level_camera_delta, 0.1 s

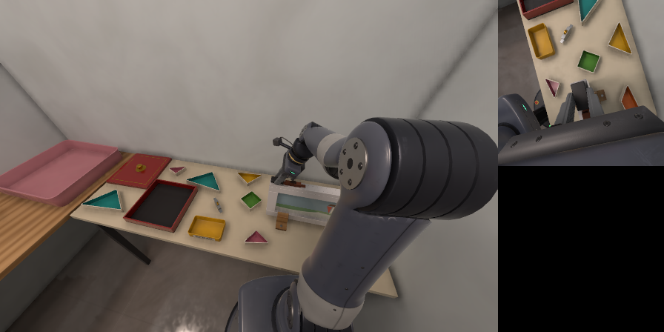R 115 483 442, -36 93 8, 22 0 97, 25. Head -3 43. Camera 742, 0 68 73, 100 0 0

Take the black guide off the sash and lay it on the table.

R500492500500500500475
